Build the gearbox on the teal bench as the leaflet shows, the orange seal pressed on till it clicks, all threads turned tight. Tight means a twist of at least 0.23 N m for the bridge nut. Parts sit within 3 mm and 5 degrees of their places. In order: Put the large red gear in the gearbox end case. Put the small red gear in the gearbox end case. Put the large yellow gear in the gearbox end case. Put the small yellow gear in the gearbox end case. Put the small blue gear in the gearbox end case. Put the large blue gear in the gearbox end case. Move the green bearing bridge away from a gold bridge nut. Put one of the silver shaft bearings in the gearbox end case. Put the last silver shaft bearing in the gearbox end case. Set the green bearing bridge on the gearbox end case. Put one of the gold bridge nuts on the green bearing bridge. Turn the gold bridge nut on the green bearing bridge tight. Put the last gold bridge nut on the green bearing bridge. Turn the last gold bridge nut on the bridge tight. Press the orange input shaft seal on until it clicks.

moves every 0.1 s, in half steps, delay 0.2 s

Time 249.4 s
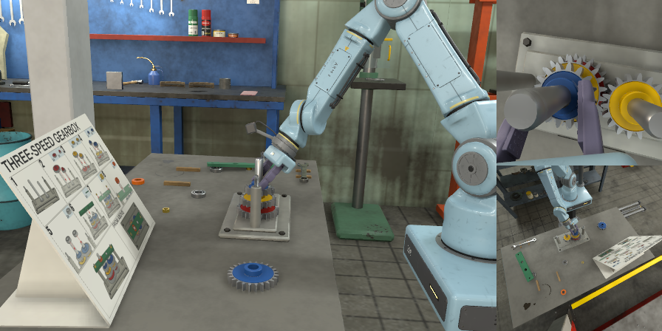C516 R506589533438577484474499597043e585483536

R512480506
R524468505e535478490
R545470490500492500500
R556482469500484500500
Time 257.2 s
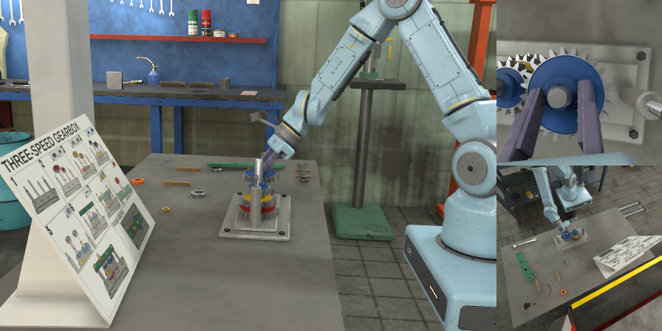C516 R508586551436576490484499599033e587482536

hold
hold
hold
R500500500500500500510
hold
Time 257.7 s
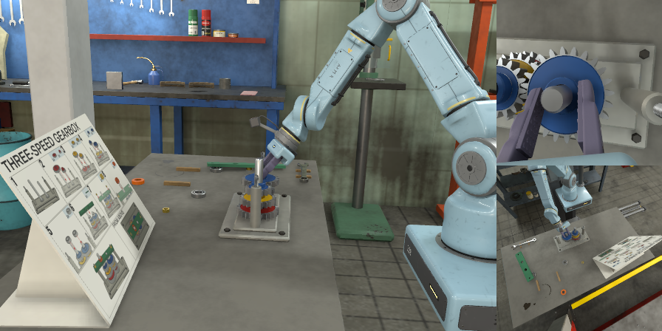C516 R508588551436576490484499599033e587484539

hold
R502500500
hold
hold
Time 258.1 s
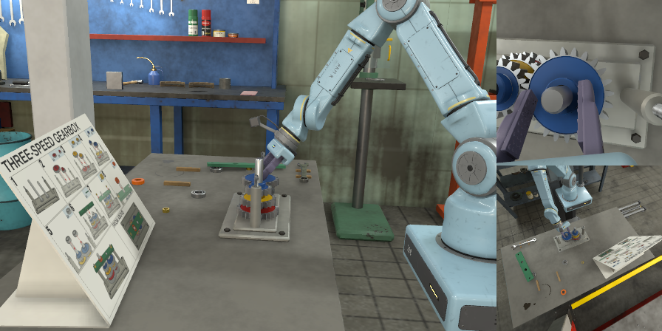C516 R508588551436576490484499599044e587484539

hold
R500500502
R501496504
R510484506
R522472505
R538460506
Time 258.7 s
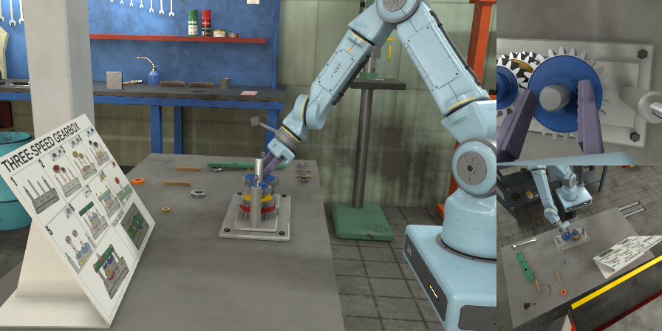C516 R508588552436576490484499599044e587484539

R551452509
R551456509
R539470508
R522484505
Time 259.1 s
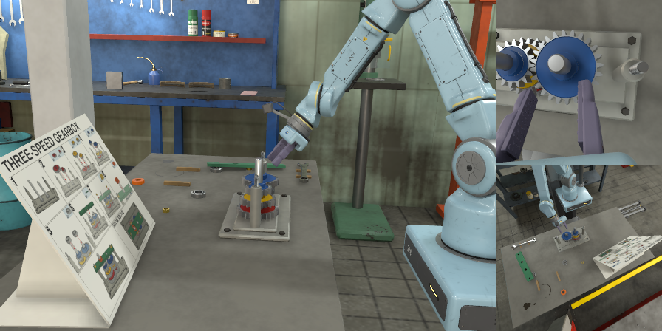C516 R517578553436576490484499599044e593477532

hold
hold
hold
B500499500
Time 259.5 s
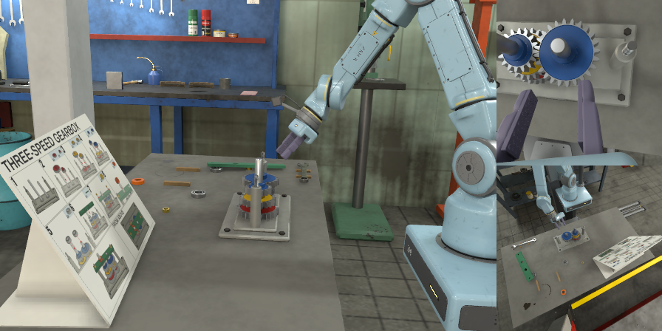C516 R521575554436576490484499599044e597474528

B500494500
B500483500
B500470500
B499459500
B498450500
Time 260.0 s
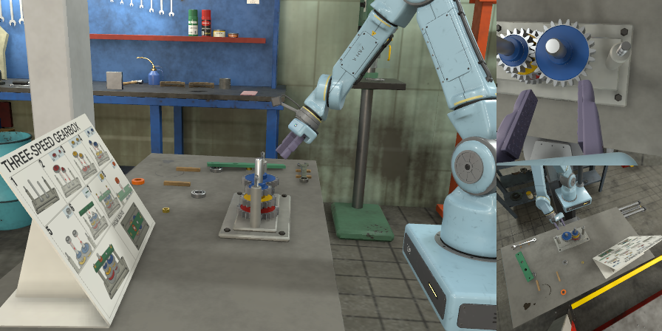C516 R521575557436577490484499599044e597474531

B499444500
B499440500
B498438500
B498439501
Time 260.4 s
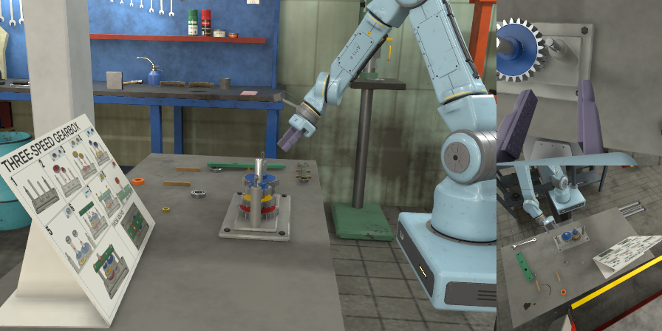C516 R523575578436576490484499599044e599474552

B499443501
B499449500
B499457500
B499468500
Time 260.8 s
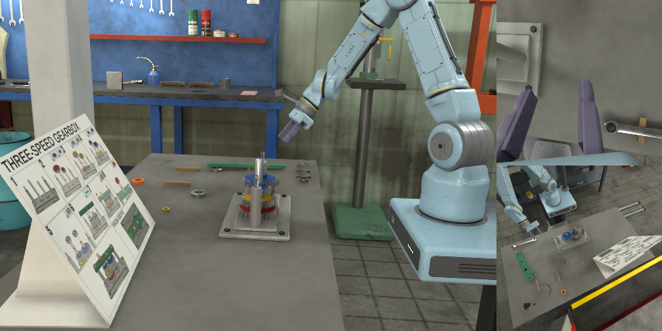C516 R526575604436576490483499599044e601474578

B499480500
B500491500
hold
hold
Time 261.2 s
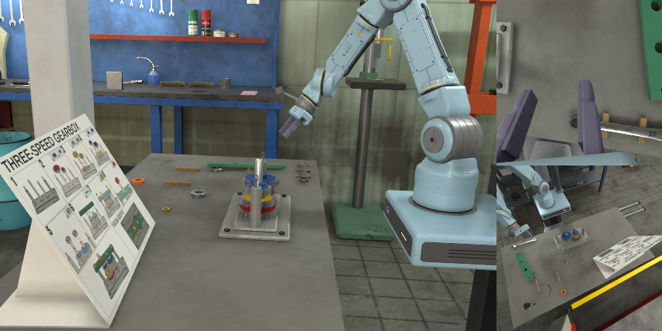C516 R527575619436576490483499599044e602474593

hold
hold
hold
R486506518501500494504
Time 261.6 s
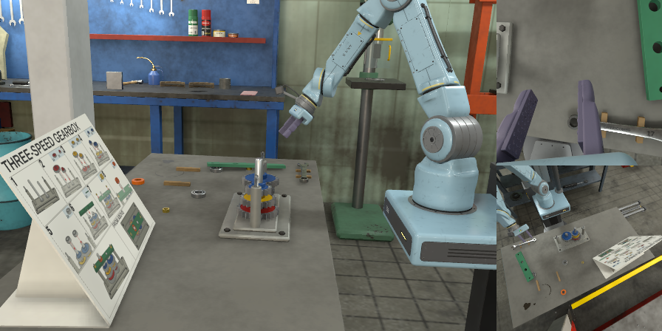C516 R527575619436576490483499599044e602474593

R470516538499500488510
R457526553499502478500
R456532557500502471505
R456536557499502467500
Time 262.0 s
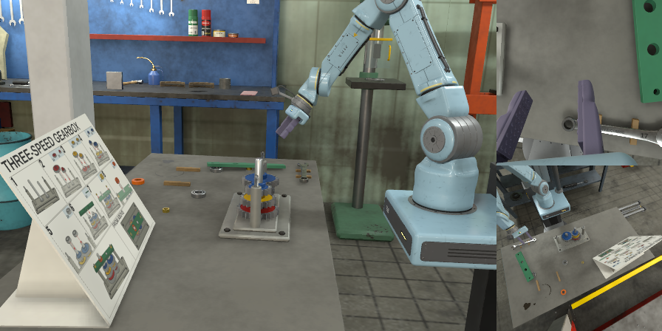C516 R524577623440579490483500599054e598476594

R458540557498502466505
R461536554500502465500
R461536554500502463500
R461536556498502466500
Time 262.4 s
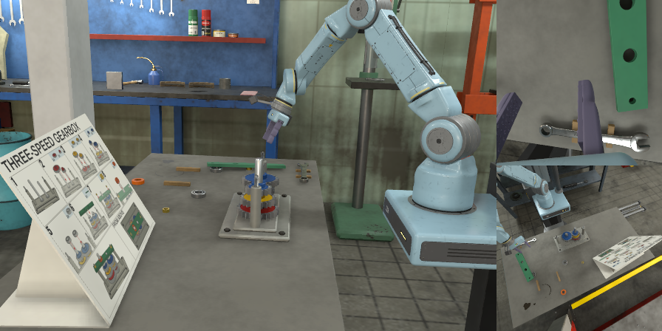C516 R515584636460591489485505599064e579486595

R459536556499500467500
R459534554500500471500
R462532548501502475500
R469532542500502482500
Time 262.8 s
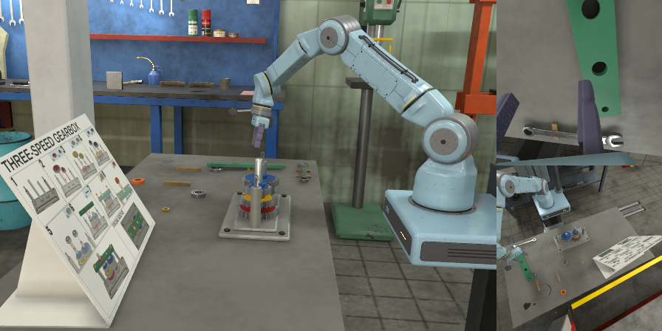C516 R506592648485598488488510599064e561504598

R476534530
R484526520
hold
R498500502502500500500
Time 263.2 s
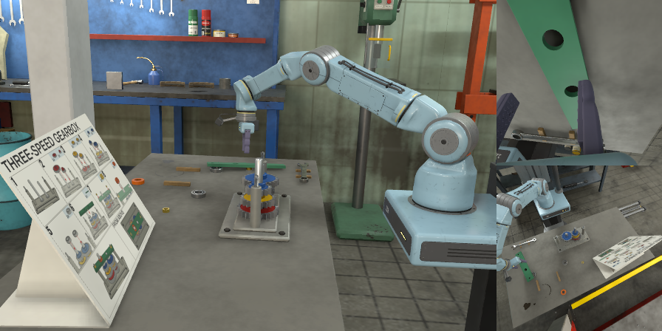C516 R500599656498599488490512599064e552524604

hold
hold
R508524498500498500500
R514546497500496500494
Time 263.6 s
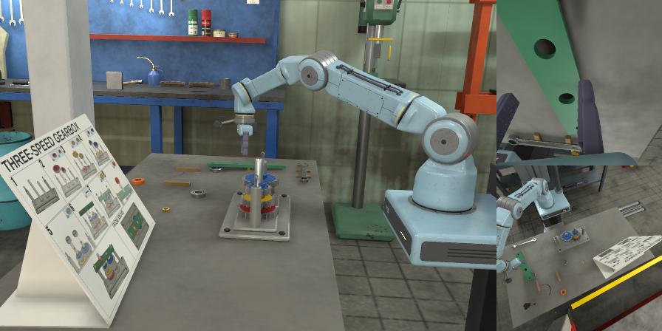C516 R499601658499599489490511599064e551526605

R511550495
R505538493
R503522493
hold
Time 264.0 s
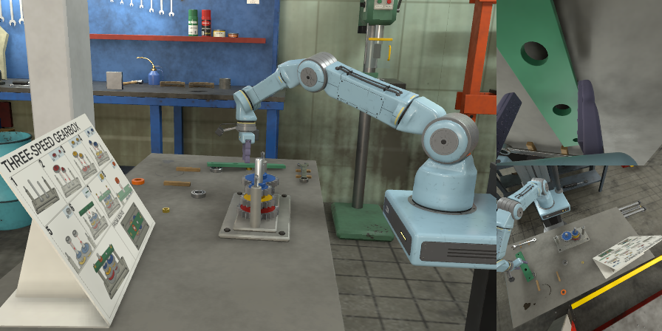C516 R501608657499599489489511599058e551527605

hold
R500500500500500500484
hold
hold
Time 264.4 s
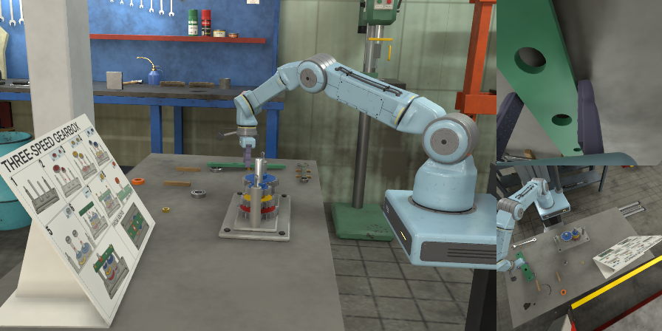C516 R501611656499599489489511599058e551528605

hold
hold
hold
hold
